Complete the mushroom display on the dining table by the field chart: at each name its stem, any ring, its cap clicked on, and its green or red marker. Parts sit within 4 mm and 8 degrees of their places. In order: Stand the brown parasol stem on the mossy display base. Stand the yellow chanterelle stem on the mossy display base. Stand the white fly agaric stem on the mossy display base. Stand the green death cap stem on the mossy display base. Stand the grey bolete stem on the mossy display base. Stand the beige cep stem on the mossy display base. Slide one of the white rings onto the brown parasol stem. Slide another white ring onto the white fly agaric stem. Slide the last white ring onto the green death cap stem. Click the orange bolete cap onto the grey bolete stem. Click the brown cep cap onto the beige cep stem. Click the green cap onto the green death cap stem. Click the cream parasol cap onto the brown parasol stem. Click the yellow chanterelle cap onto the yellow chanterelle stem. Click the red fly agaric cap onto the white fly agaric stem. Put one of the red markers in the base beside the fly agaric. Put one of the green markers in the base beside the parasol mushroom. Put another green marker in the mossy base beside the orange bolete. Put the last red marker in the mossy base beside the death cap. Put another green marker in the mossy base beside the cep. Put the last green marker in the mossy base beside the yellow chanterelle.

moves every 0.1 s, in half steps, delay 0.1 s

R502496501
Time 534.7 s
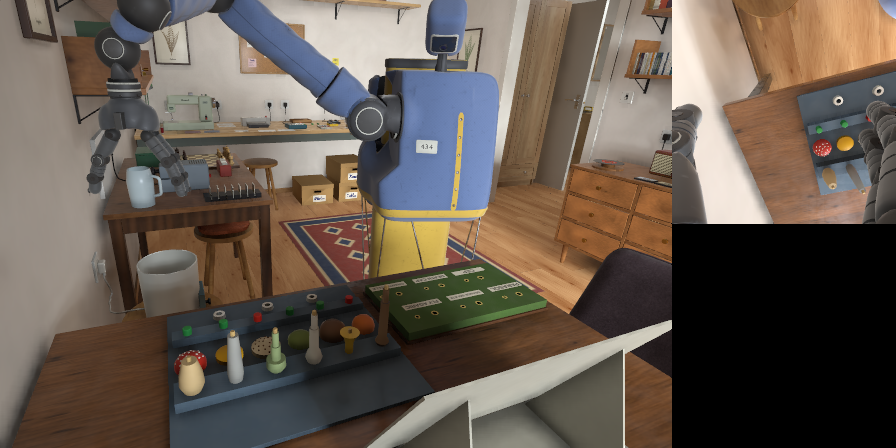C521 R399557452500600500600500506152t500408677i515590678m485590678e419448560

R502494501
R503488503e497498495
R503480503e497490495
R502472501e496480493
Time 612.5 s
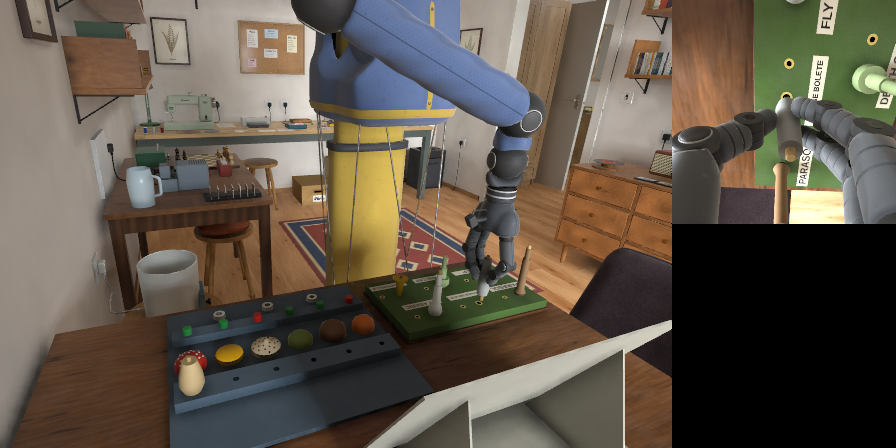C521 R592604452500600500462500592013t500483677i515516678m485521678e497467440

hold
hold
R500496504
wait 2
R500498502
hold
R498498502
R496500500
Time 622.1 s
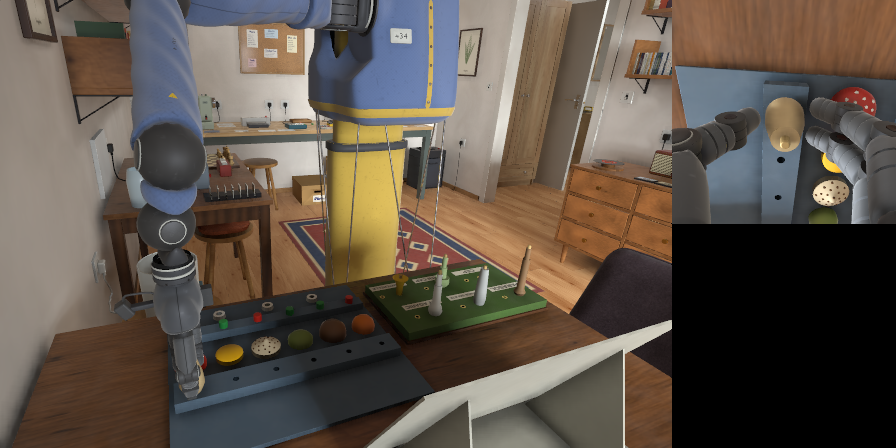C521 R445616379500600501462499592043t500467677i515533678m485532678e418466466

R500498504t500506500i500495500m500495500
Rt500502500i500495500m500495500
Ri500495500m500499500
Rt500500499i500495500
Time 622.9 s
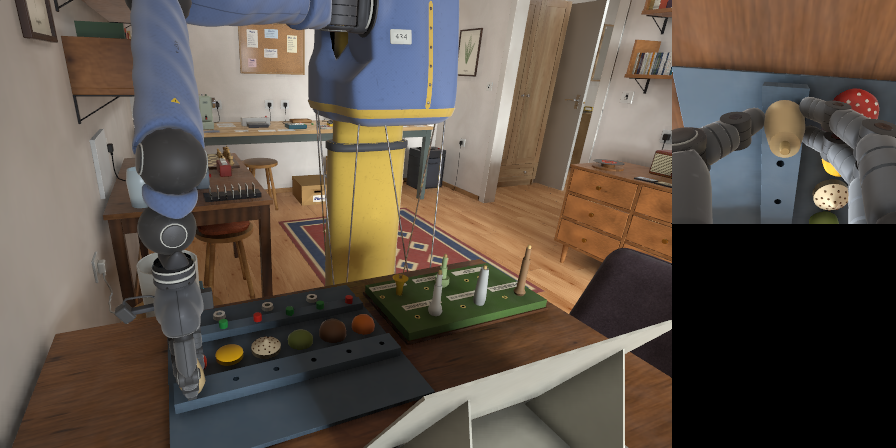C521 R444616379500600500462500592033t500471677i515524679m485528678e418466466

R502494502
R502484504i500496499m500495499
R502472504
R500460504
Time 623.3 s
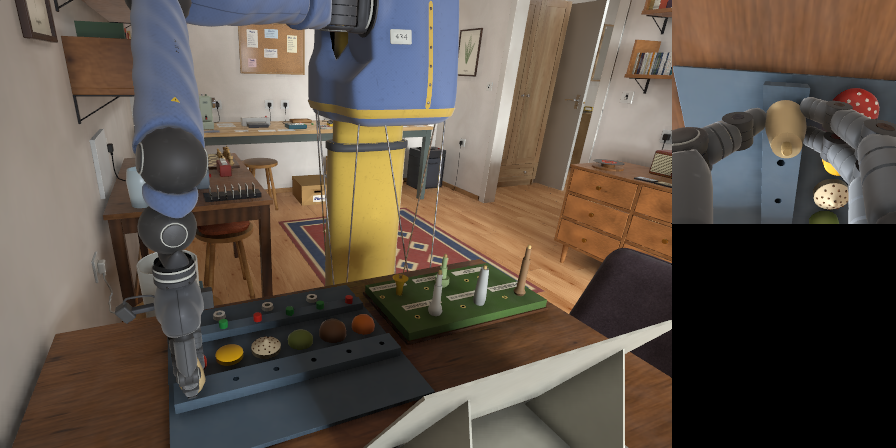C521 R445615379500600500462500592031t500473676i515525678m485528678e417464467

R504450504i500495499
R520446515
R541446529t500507498i500495498m500494498
R567454548
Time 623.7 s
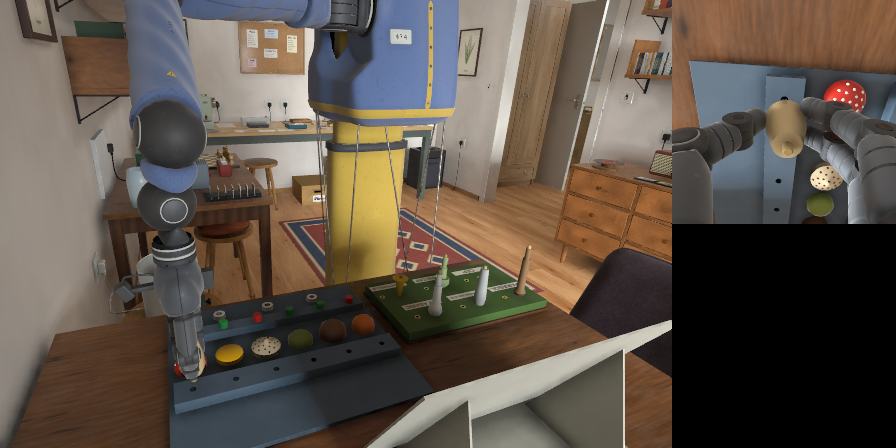C521 R447605381500600500462500592031t500473676i515524678m485528678e413459470

R592462561t500508498i500494498m500493498
R604472571e504488496
R612478577
R612484579
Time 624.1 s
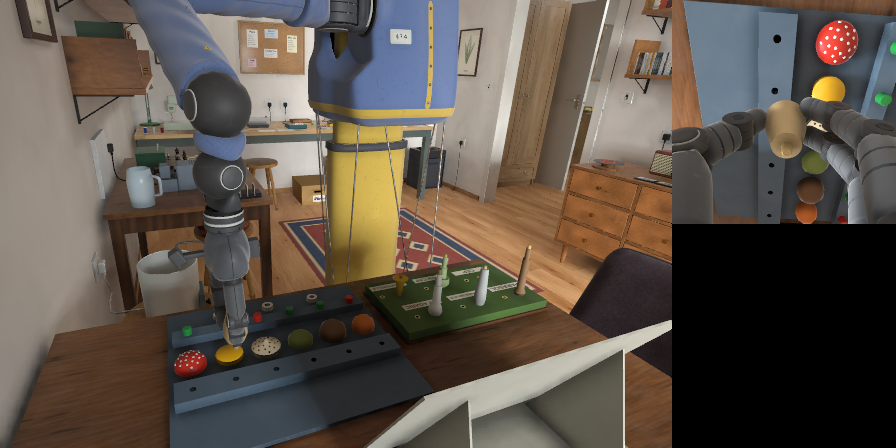C521 R467598394500600499462501592031t500473677i515524678m485527678e411456471

R614488579
R612490577
R612490579e537500471
R612488579e547498465
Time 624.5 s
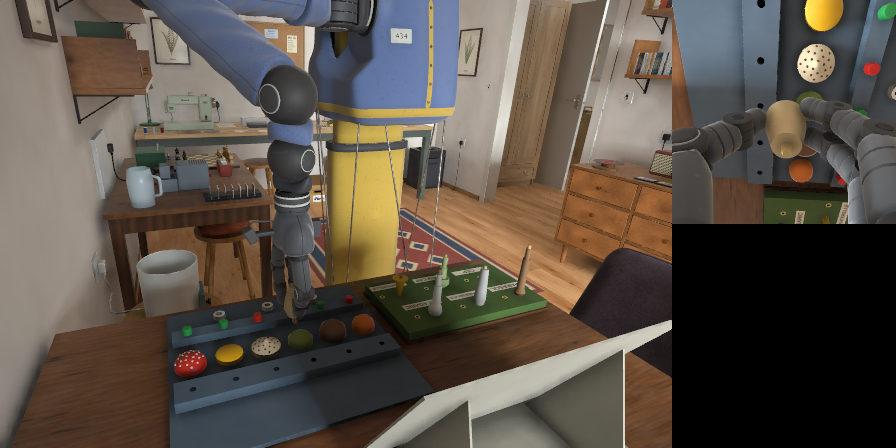C521 R491596410500600499462501592031t500473677i515524678m485527678e416456467

R612486577e547500467
R612488579502500500500
R612490579
R612488577
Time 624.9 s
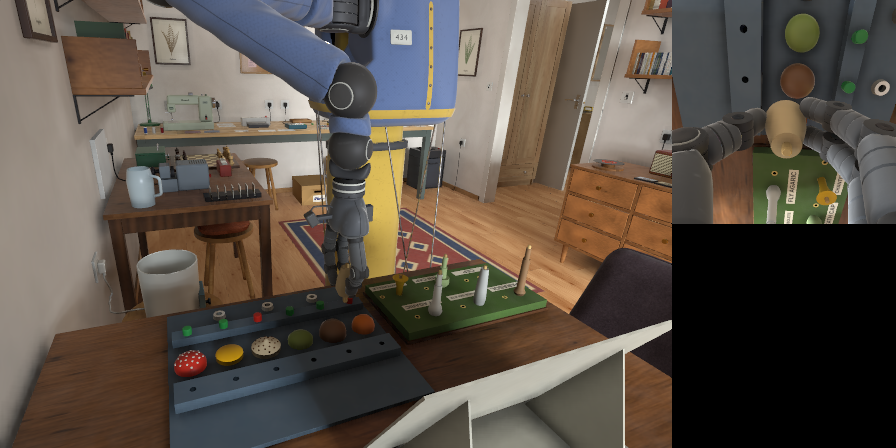C521 R515594426499600499462501592031t500473677i515524678m485527678e428457459

R610490577e573504460
R610488577
R610488577
R610490577e595514463
